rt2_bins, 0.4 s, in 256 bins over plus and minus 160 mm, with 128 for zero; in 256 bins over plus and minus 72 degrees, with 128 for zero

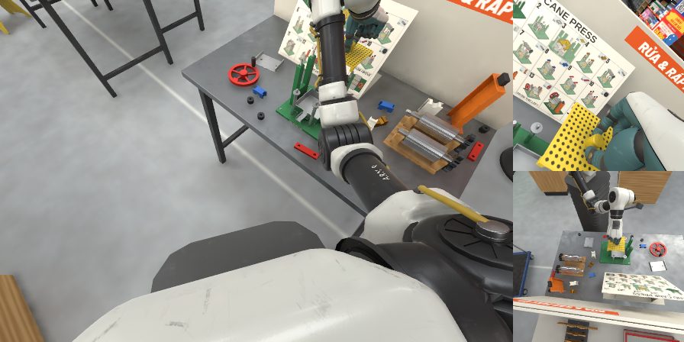R 577 -430 259, 5 -6 -100, 52 -85 8, 5, tips 16 33 124, 16 60 125, 6 45 63, -10 43 56, -22 42 51. Base. Camera 71 -20 637, 44 -12 -89, -25 -97 1

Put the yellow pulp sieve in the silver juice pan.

0 134 164 105 129 129 128 255 128 128 128 128 128 128 128 128 128 128 128 128 128 128 128 128 128 128
